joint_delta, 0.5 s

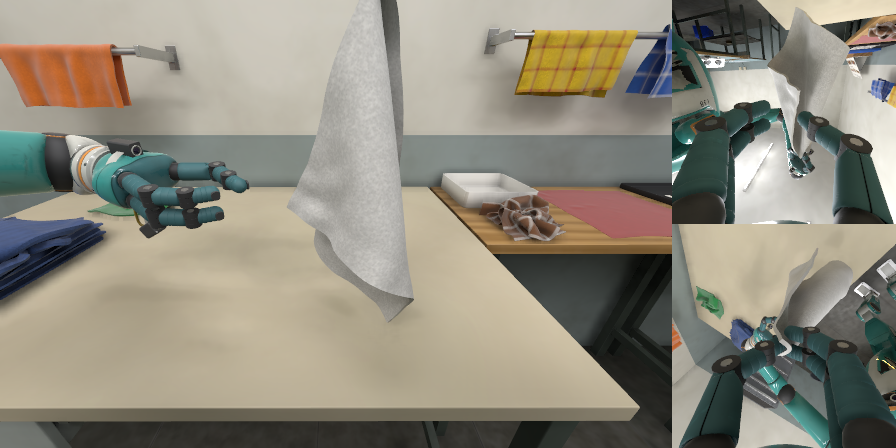R joints 84 42 -30 95 90 -100 -148, 482 -44 1168, 16 46 -88, -78 -49 -40, 0, tips 0 -6 142, 12 9 145, -12 8 144. L joints 58 47 -52 58 -24 87 -17, 482 124 974, -28 -96 -8, 95 -29 10, 30, tips 0 24 146, 12 -23 147, -12 -23 147. Torso joints 486. Base. Head 0 26. Camera 200 0 1074, 90 0 -44, 0 -100 0

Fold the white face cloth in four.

R502512497511567497415500t500520487i500483492m500483492 L494487487503507545512501t500500500i500500500m500500500 B500500500
